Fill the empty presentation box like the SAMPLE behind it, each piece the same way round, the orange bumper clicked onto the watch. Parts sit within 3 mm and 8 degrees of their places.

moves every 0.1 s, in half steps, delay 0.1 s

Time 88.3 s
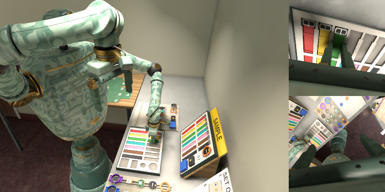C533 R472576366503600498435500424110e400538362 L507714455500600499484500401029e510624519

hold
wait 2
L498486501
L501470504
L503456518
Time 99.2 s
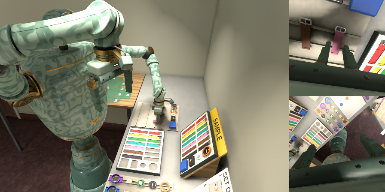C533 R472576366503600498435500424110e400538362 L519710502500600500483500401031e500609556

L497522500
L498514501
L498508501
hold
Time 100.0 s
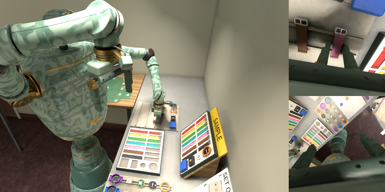C533 R472576366503600498435500424110e400538362 L518715502501600499483500401029e500612554

hold
hold
L500498500500500500496
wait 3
L497486500500500500490
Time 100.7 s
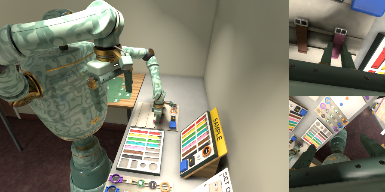C533 R472576366503600498435500424110e400538362 L518715502501600499483500401021e500612554

L499472498
L497452490
L494440475
L487438448
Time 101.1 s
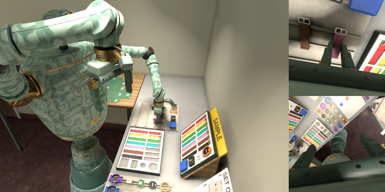C533 R472576366503600498435500424110e400538362 L518709501501600499483499401021e500609556

L482444420
L479462399
L477482393e542516421
L475494390
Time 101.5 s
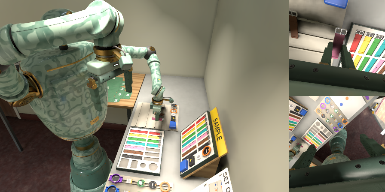C533 R472576366503600498435500424110e400538362 L515698486501600500483500401021e504609550

L476502392
L475508390
L476514392
L477522396
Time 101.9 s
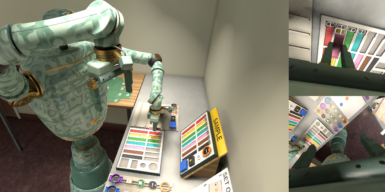C533 R472576366503600498435500424110e400538362 L509698462500600500483500401021e511614529

L479530402
L482538424
L488544449
L494540475
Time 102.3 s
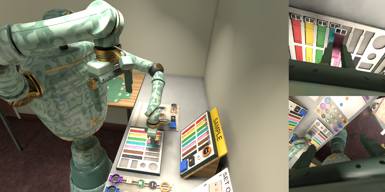C533 R472576366503600498435500424110e400538362 L505703443500600500483500401021e512621508

L500530493
L498516501
L500504503
L500500503500498500500
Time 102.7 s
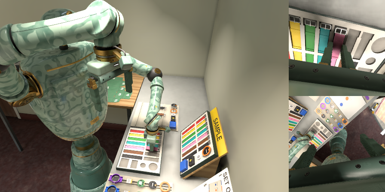C533 R472576366503600498435500424110e400538362 L504711438500600499483499401021e510625504

hold
hold
L500506500
L500512500
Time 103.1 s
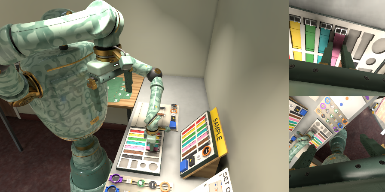C533 R472576366503600498435500424110e400538361 L504711438500600499484499401021e510626505

L497512500
L498508501
hold
L500500500
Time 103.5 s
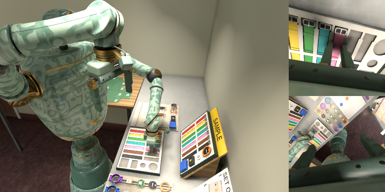C533 R472576366503600498435500424110e400538361 L504714438500600499484500401021e509627504

hold
hold
L500498500500500500510
hold
hold
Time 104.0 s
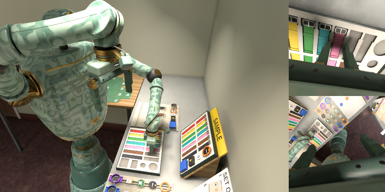C533 R472576366503600498435500424110e400538361 L504714438500600499484499401031e509627504

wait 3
L498488501
L501474504
L503460518
L507452537e518464539
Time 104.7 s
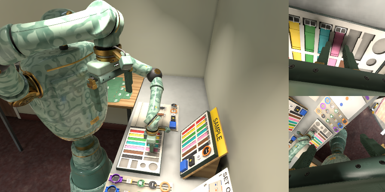C533 R472576366503600498435500424110e400538361 L504711439500600499484499401031e510626505

L513454562
L516462587
L520472599
L520478604
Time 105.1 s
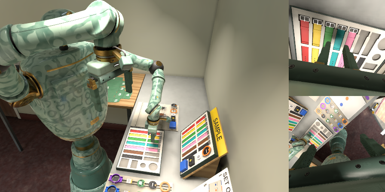C533 R472576366503600498435500424110e400539362 L507702451501600499484499401031e512618518

L520484604
L519488602
L520490604
L522490605
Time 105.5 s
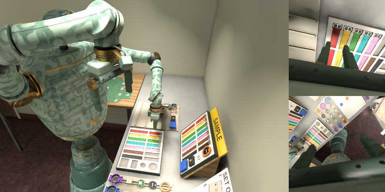C533 R472576366503600498435500424110e400539362 L512698473501600499484499401031e509612539

L520494604
L520498604
L520504604
L521510601500502500500
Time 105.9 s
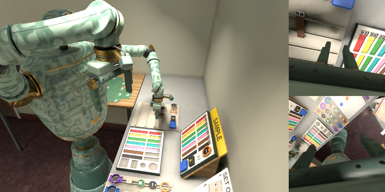C533 R472576366503600498435500424110e400539362 L516697496501600499484499401031e500606557

L520520599
L518530590
L513540567
L509546543
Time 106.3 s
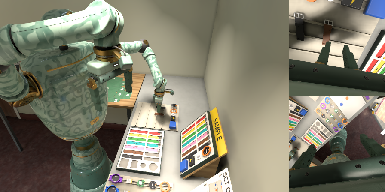C533 R472576366503600498435500424110e400539362 L521701516501600499483499402031e491602567

L504540519
L501530504
L498514501
hold
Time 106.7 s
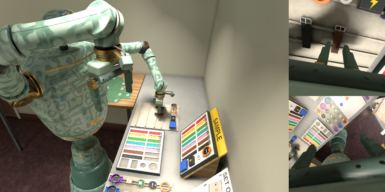C533 R472576366503600498435500424110e400538362 L522709522501600499483499402031e492604566

hold
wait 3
L500500497
hold
hold
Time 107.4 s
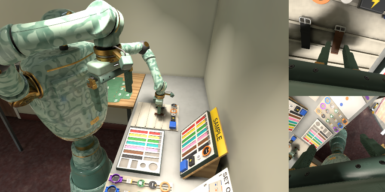C533 R472576366503600498435500424110e400538362 L522710522501600499483499402031e492604566

hold
L501512502
L501524502
L500524500
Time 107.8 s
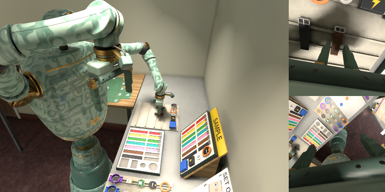C533 R472576366503600498435500424110e400538362 L522712522501600499483499402031e493605565

L498514501
L500506500
L500504500
hold
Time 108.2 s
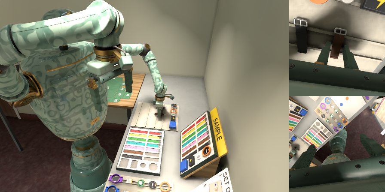C533 R472576366503600498435500424110e400538362 L522715522501600499483499402031e494607564

hold
L498498501502500499487
hold
hold
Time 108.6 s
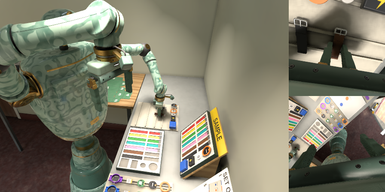C533 R472576366503600498435500424110e400538362 L522715522501600500483500402021e494607563

hold
hold
L500500500500500500496
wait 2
L499486498500500500490
L499472498
L497456490
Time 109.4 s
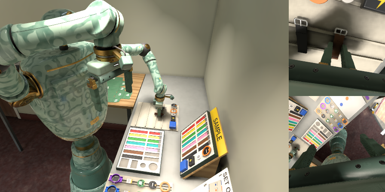C533 R472576366503600498435500424110e400539362 L522714522501600500483500402021e494606564

L494448475
L490446448
L484450423
L481462408e532508465
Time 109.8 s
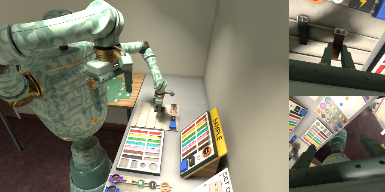C533 R472576366503600498435500424110e400538362 L521704516501600500483500402021e493603566

L480474404e541512451
L479482399
L479490399498498501500
L478496398
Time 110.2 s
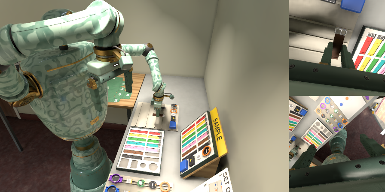C533 R472576366503600498435500424110e400538362 L517698498501600500483500402021e500606556

L479500399
L480504401
L479506399
L478508398
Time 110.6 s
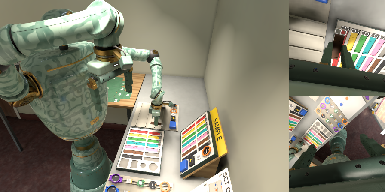C533 R472576366503600498435500424110e400538362 L512697474500600500484500401021e509612540

L479508399
L480510401e513518402
L479514399
L479522402
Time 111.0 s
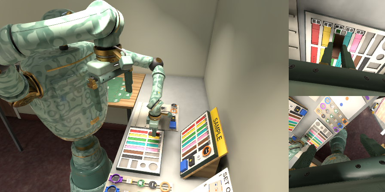C533 R472576366503600498435500424110e400538362 L508700452500600500484500401021e513617519

L481526408
L484534430
L489540454
L495536476
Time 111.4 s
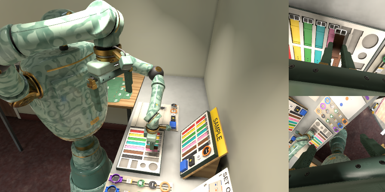C533 R472576366503600498435500424110e400539362 L504705433500600500484500401021e511622500

L498526494
L501514502
hold
hold
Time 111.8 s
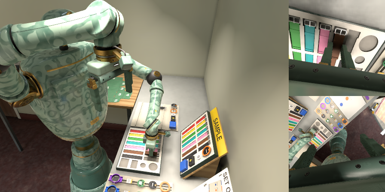C533 R472576366503600498435500424110e400539362 L503711430500600499484499401021e508626496

hold
L498502501
L497506502
L497506500
L499506498
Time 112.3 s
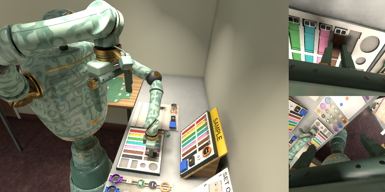C533 R472576366503600498435500424110e400539362 L503712430500600499484499401021e508627496

L500506500
L498506501
hold
hold
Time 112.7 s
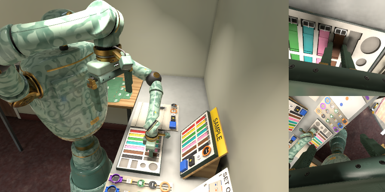C533 R472576366503600498435500424110e400539362 L503714430500600499484499401021e508628496

hold
hold
L500498500
hold
hold
L498498501500500500510
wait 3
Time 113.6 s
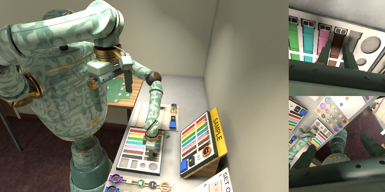C533 R472576366503600498435500424110e400539362 L503713430500600499484499401031e508627496

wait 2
L500486500
L501472504
L504460519
L508456541
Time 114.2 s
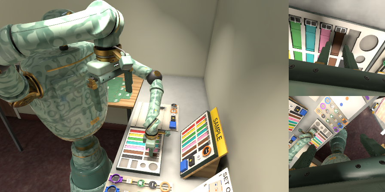C533 R472576366503600498435500424110e400539362 L503710430500600499484499401031e509626497

L513456569
L518464593
L519472605
L520480606
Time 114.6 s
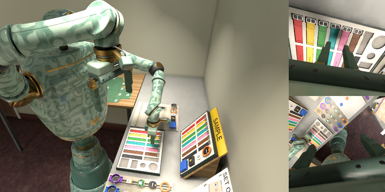C533 R472576366503600498435500424110e400539362 L506701446501600499484499401031e513619511

L519484609
L521488611
L521490611
L521492608
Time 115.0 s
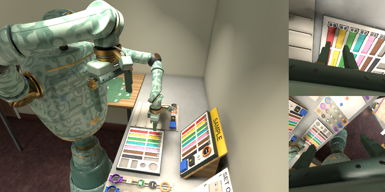C533 R472576366503600498435500424110e400539362 L511698470501600499484499401031e510614534

L520492606
L521494608
L520498606
L522500605
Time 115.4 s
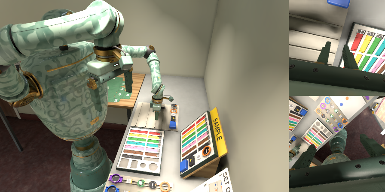C533 R472576366503600498435500424110e400539362 L516697493501600499484499401031e502608554

L522502605
L521504608
L521508608
L522512605
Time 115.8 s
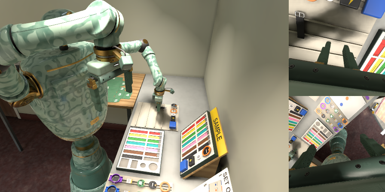C533 R472576366503600498435500424110e400539362 L520697516501600499483499401031e491601567

L520520604
L517528596500502500500
L515536576
L510540552
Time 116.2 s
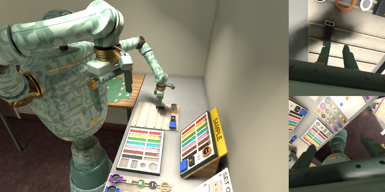C533 R472576366503600498435500424110e400539362 L525702537501600499483499401031e485597573

L506538525
L501528509
L497514500
L497504500
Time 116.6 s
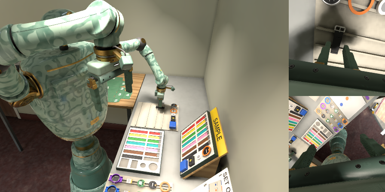C533 R472576366503600498435500424110e400539362 L526710542501600499483499402031e487600571

hold
hold
L500510500
L501520502502498499500
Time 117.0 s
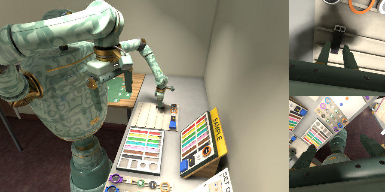C533 R472576366503600498435500424110e400539362 L526710542501600499483499402031e487600571

L500520500
L500514500
L498508501
hold
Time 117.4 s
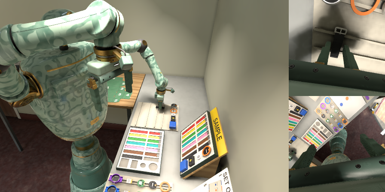C533 R472576366503600498435500424110e400539362 L526714542501600500484500401031e489602569

hold
L500500500500500500487
hold
hold
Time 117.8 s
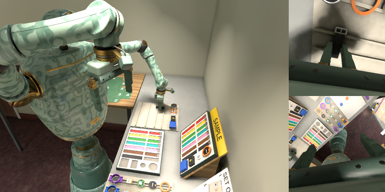C533 R472576366503600498435500424110e400539362 L526714542501600500483500401022e489602569

hold
hold
hold
L500500500500500500509
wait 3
